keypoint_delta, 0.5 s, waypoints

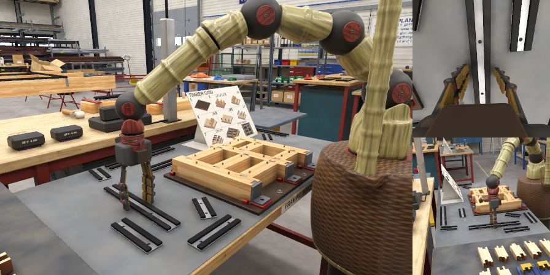R -205 413 783, 0 100 0, -70 0 -71, 62. Base. Camera 436, 0 27 96, 100 0 0

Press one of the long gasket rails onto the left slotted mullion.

R499500500482500480521500520 B500500500
